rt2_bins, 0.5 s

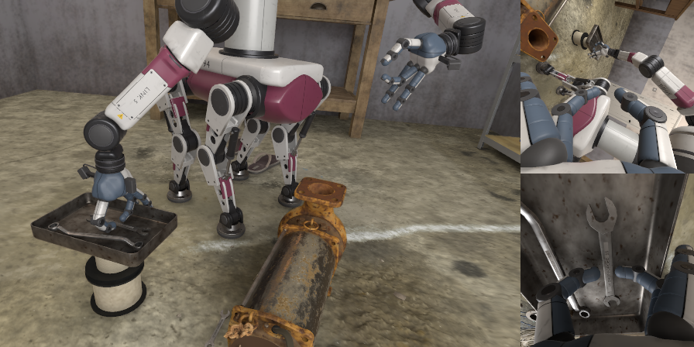R 172 -545 200, 0 0 -100, -42 91 0, 19, tips 0 -19 129, 23 96 135, 0 18 130, -23 94 136. L 501 7 581, -45 -81 -37, -2 -41 91, 21, tips 0 20 145, 23 -103 129, 0 -19 146, -23 -102 129. Camera 851 -818 660, -61 68 -41, 72 69 7

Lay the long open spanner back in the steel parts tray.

0 128 128 151 128 128 128 209 128 126 128 128 129 126 128 128 128 128 132 125 128 128 128 128 128 128 212 128 128 128 128 128 128 128 128 128 128 128 128
